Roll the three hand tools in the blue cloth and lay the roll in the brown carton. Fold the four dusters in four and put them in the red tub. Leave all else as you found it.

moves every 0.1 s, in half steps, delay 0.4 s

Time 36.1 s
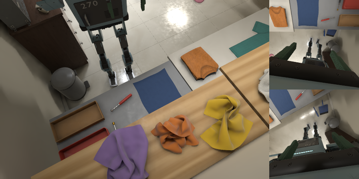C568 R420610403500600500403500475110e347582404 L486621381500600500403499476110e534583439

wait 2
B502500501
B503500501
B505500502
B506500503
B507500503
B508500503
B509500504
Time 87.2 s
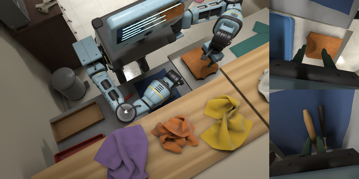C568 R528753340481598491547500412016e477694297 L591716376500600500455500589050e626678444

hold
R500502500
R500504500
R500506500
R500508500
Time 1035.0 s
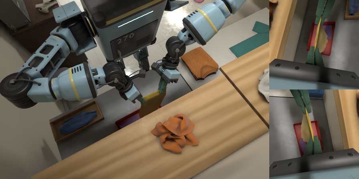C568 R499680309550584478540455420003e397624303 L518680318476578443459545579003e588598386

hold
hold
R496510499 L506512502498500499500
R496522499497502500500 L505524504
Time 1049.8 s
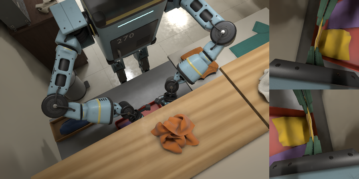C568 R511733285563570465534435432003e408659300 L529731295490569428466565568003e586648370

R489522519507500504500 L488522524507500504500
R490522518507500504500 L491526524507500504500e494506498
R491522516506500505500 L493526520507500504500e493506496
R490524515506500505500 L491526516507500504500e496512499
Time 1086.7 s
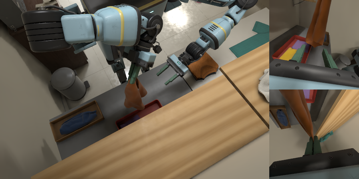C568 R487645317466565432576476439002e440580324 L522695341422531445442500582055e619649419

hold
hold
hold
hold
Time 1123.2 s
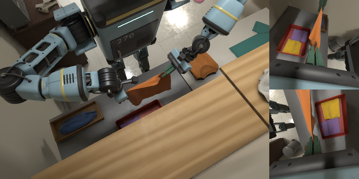C568 R476683318514598511544504410002e392620307 L522682341431564467455497589002e596593401

hold
hold
hold
hold
R498510499502500501500 L500512500502500501500
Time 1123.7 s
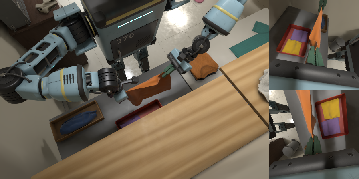C568 R476683318514598511544504410002e392620307 L522682341431564467455497589002e596593401

R498522499 L500524500
R498528496504500501500 L500528500503500503500
R498526496 L500526500
R498524496502500501500 L500528500502500501500
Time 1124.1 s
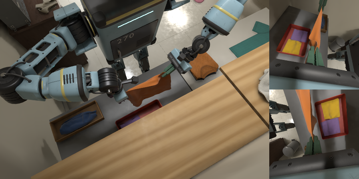C568 R476683318514598511544504410002e392620307 L522682341431564467455497589002e596593401

R497522497502500501500 L499526502503500500500
R498514499e503500500 L500516500503500500500
L500506500
hold
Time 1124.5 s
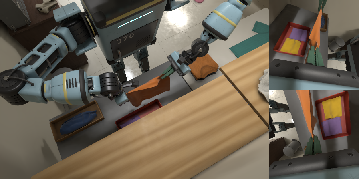C568 R475688318513598513544506411002e392622306 L522688341430564468455494589002e599599398

hold
hold
hold
hold
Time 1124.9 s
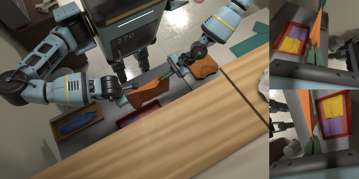C568 R475691317512598514544507411002e392623305 L522691341430564469455493589002e599602397

hold
hold
hold
hold
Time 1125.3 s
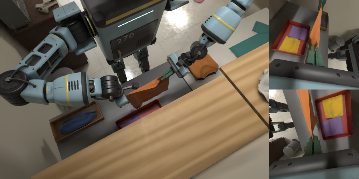C568 R475691317512598514544507411002e392623305 L522692341430564469455493589002e599602396

hold
hold
hold
hold
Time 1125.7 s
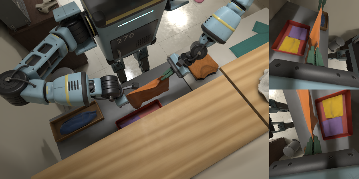C568 R475691317512598514544507411002e392623305 L522692341430564469455493589002e599602396

hold
hold
hold
hold
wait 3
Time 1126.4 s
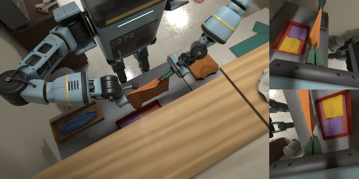C568 R475691317512598514544507411002e392623305 L522692341430564469455493589002e599602396

hold
R496514505503500503500 L499512504503500503500
R494526510506500502500 L495524509505500504500
R494528513507500504500 L494528513506500502500
R493524515507500504500 L491526516506502502500
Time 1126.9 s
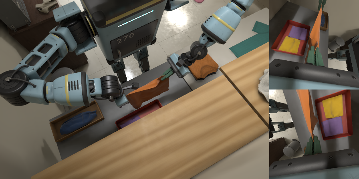C568 R475691317512598514544507411002e392623305 L522692341430564469455493589002e599602396

R490522518506500502500 L489522519507502504500
R488520521506500502500 L489518522507500504500
R488516524507500504500 L488516524506500502500
R488516524507500504500 L488516524506500502500
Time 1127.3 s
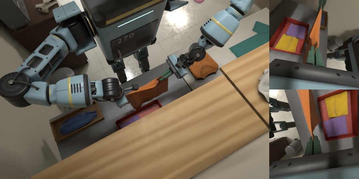C568 R474696320510598518544512411002e393625305 L521696343428564471455489588002e601606395

R488518524506500502500 L488518524507500504500
R488518524506500502500 L488518524
R489518522505500504500e501502498 L488520524506500502500
R489520522505500504500e504502498 L489520522506500502500
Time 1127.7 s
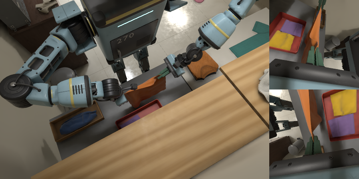C568 R472700324508597522544516412002e393628304 L519700347427563474455484588002e602611394

R490522521506500502500 L490520521505500504500
R490522521506500502500 L490522521505500504500
R489520519506500502500 L490522521504500501500
R489522519 L490522521504500501500
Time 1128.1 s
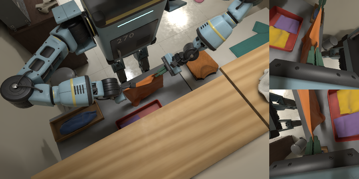C568 R469704329506596526543521413002e392629304 L516705353425563477456479587002e604616393

R489524519503500503500 L490522518504500501500
R492522519503500503500 L490522518503500503500
R492522519504500501500 L492522519503500503500
R490522518504500501500 L492524519503500503500
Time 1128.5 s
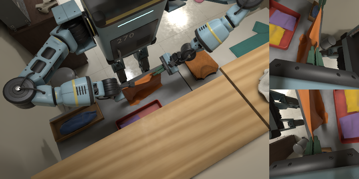C568 R467709334504595531543526414002e392632304 L514710358424562479456475586002e606623393

R490524518 L490524518504500501500
R491524516502500501500 L490524518
R491524516503500503500 L491524516503502503500
R491522516 L493522515503500503500
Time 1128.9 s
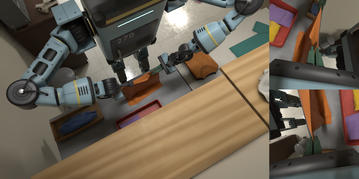C568 R465714338503594533543529414002e393635304 L512715362423561481456472586002e608630394

R495514509503500500500 L495514509
hold
R500500500
hold
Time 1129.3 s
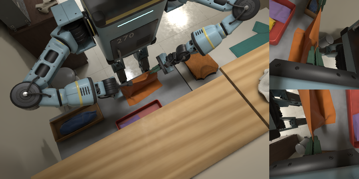C568 R463720342501594535542531415002e393638303 L510720365422561483457469585002e609637394

hold
hold
hold
hold
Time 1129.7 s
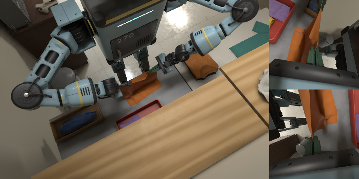C568 R462721343502593536542531415002e393639303 L509721366423561483457469585002e609640394

R509506505502498501500e521498491 L507506514502498501500
R518514513502496501500e538502485 L512512526502496501500
R520516517502494501500 L515516528502494501500
R516516516502494501500 L512516526503494500500
R508520515502496501500 L508518525504496501500
R505520512502496501500 L504518524503496503500
R501520511504494501500 L499520520502494501500
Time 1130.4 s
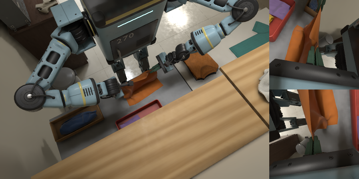C568 R464723344501593536544532416002e397639301 L510723369422560482456468584002e611643398

R497522513 L495522519503496500500
R493526515503498503500 L492524519504498501500
R490528518 L490526518
R489526517503500503500 L490526515503500503500
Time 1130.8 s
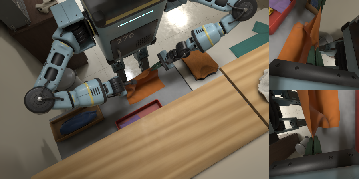C568 R467727347498593537546534418002e403642300 L512727374423560480453466581002e614648405

R491522514504500501500 L494524510503500503500
R500516500 L500518500503500503500
R506510490503500503500 L508512491
R514508478 L515508479504500501500
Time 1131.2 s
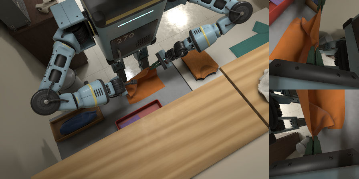C568 R466732351496592539548536420002e406646299 L511732378423560480451464580002e614656409

R517508470502500501500e514496496 L519506471
R517508467502500501500e514496496 L519508469503500500500
R517508470503500503500e513502497 L516510472503500500500
R515510476e513506497 L515512476
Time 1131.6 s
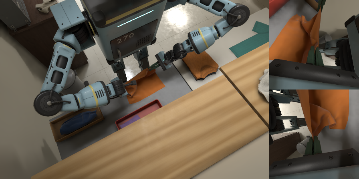C568 R465736351495591541547538421002e406649299 L510736379421559481452462579002e614659408

R514514478500500500500e510506498 L515514479501502498500
R512520479e510510498 L514520480
R510522479e511510499 L512522479503500497500
R510524482 L511524481503500497500
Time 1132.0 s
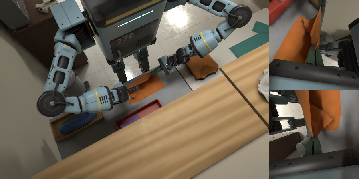C568 R469738345494590544547541422002e410649298 L514738372421559482452460578002e612654401

R510522482 L511522483501502498500
R506516490 L506516492
hold
L500500500
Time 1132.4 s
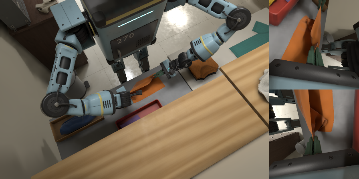C568 R472741340494590544547541422002e412651298 L517741368421560483452459578002e609653396

hold
hold
hold
hold
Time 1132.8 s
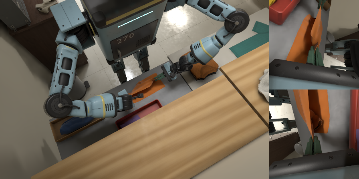C568 R473745338494590544547541422002e414653298 L519745365422560484453459578002e607653393

R491484514496500502500 L495486509497502500500
R484470526492502506500 L488470514494504500500
R481464529491502508500 L488464514492504501500
R484464526491502508500 L490464512493504502500
R489464517491502505500 L492462506495504503500
R491462511489502507500e508468496 L495462503492504504500
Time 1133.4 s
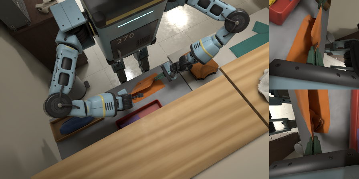C568 R473744339493590542546540421002e413652298 L518744366422560484453460579002e608653394

R496462505491500508500e517466496 L497462500493502502500
R500460497489498509500 L498460496493500502500
R502458491489496509500 L499458492492500501500
R503456490489496509500 L502456488492500501500
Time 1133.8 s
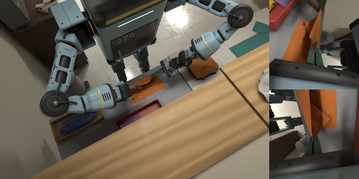C568 R469737344490593536543537418002e413646298 L516737368421559483456463582002e610649397

R506456487489496509500 L504456485493500502500
R507456485488496511500 L506456484493500502500
R507458482488496511500 L507456482493498502500
R508458481489494509500 L508458481494498500500
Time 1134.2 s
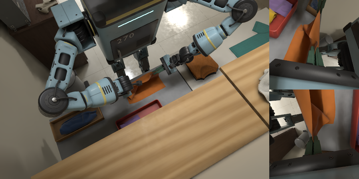C568 R468728344484595528542532415002e417639297 L515728368420557481457467584002e612644400

R508458481489496509500e523460504 L508460481493500499500
R507460480488498508500e520460507 L507462480492500501500
R508462478489498504500e512466507 L508462478492498501500
R511464478490498502500 L509462476490498499500
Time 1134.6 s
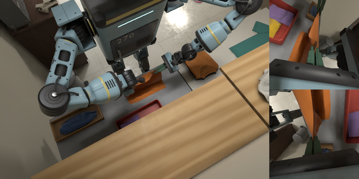C568 R470717340475595518542528414002e422631297 L517717364420555477457473586002e614637403

R509466476489498504500 L509466476490500499500
R512466473489500504500 L511464475490500499500
R512466471490500502500 L513466472491500498500
R513466469489498501500 L513468469491500498500
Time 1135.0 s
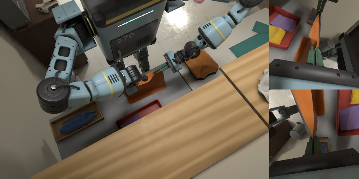C568 R471709336470595511543523413002e426623298 L518709360420553474456477587002e614629405

R514466468489498501500 L514468468490500499500
R514470468489500504500 L515468466490498499500
R514470465489500504500 L515470466490498499500
R514472468490498502500 L515472466493500499500
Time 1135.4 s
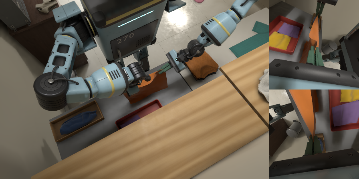C568 R474701331468595503543517411002e427618299 L521701355420552469455483588002e613623406

R510482479 L510482479494500500500
R502494491497500500500
hold
hold
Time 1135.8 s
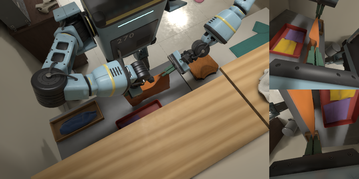C568 R477694324466594495544511411002e428613301 L524694348421550465455490589002e612618407

hold
hold
hold
hold
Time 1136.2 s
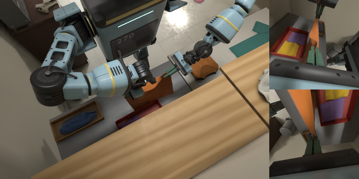C568 R478691320466594492544508411002e429612301 L525691344421549463455493589002e612616407

hold
hold
hold
hold
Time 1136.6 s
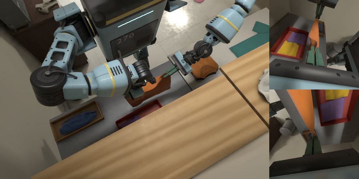C568 R478691320466594491544508411002e429612301 L525691344421549463455493589002e612617407

hold
hold
hold
hold
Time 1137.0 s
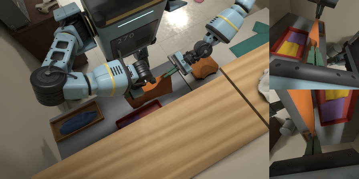C568 R478691320466594491544508411002e429612301 L525691344421549463455493589002e612617407

hold
hold
hold
hold
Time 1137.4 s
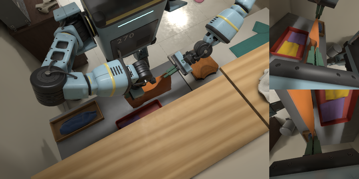C568 R478691320466594491544508411002e429612301 L525691344421549463455493589002e612617407

hold
hold
hold
hold
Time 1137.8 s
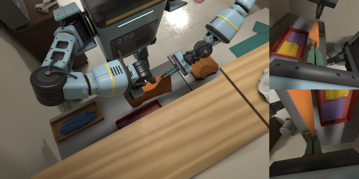C568 R478691320466594491544508411002e429612301 L525691344421549463455493589002e612617407

hold
hold
hold
hold
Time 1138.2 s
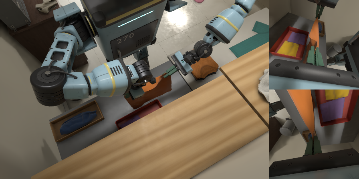C568 R478691320466594491544508411002e429612301 L525691344421549463455493589002e612617407

hold
R497500500
R496502499
R495502496
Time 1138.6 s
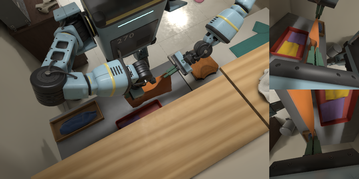C568 R478691320466594491544508411002e429612301 L525691344421549463455493589002e612617407

R495500496
R494500498
R494500498
R494500498e497494503
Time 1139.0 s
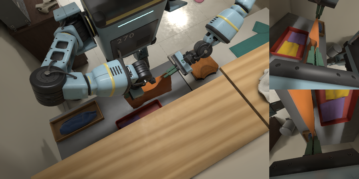C568 R478691320466594491544508411002e428612301 L525691344421549463455493589002e612617407

hold
R497498497
R495500496
R493500496
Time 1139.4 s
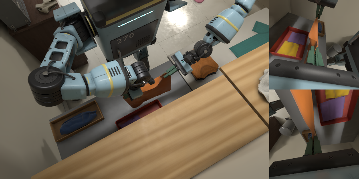C568 R477691319466594491544508411002e427612301 L525691344421549463455493589002e612617407

R494500498 L498500499501500498500
R494500498
R494500498
R494500498
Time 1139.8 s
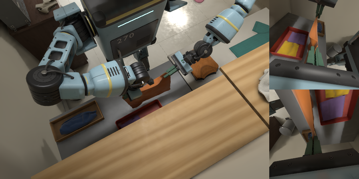C568 R476691319466594491544508411002e426611302 L525691344421549463455493589002e612617407

R500500500 L500500500
hold
hold
hold
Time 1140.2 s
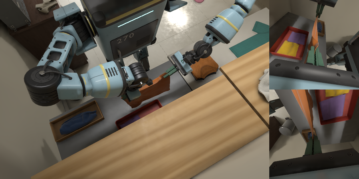C568 R475691318466594492544508411002e424611301 L525691344421550464455493589002e611616407

hold
hold
hold
hold
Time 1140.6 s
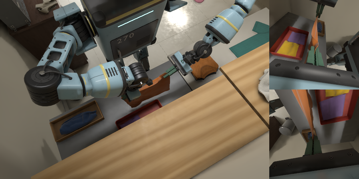C568 R475691318466594491544508411002e425612301 L525691344421550464455493589002e611616407

hold
hold
hold
hold
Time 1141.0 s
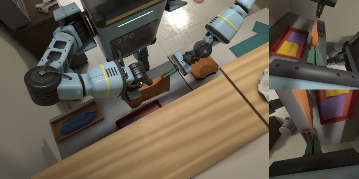C568 R475691318466594491544508411002e424612301 L525691344421550464455493589002e611616407

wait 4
R503492500497498500500 L502508501
R507484501496498502500 L503514503
R509482502497498503500 L504516501
R508484499497498503500 L504516501
R504490498497500503500 L502510501
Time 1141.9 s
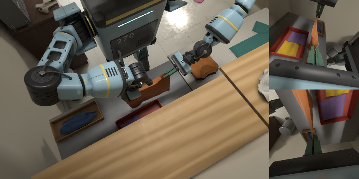C568 R475691318466594491544508411002e424612301 L525691344421550464455493589002e611616407

hold
L500500500
R500500500
hold
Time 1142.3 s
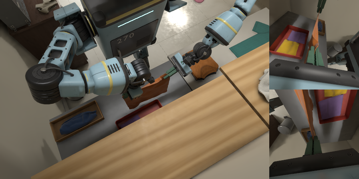C568 R476687318464593488545507411002e427609302 L526695344421550464455493589002e612619406

hold
hold
hold
hold
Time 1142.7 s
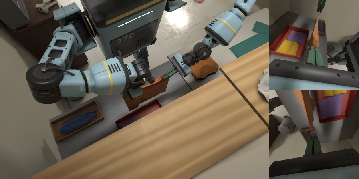C568 R476687318464592488545507411002e427609302 L526695344421550464455493589002e612620406

hold
hold
hold
hold
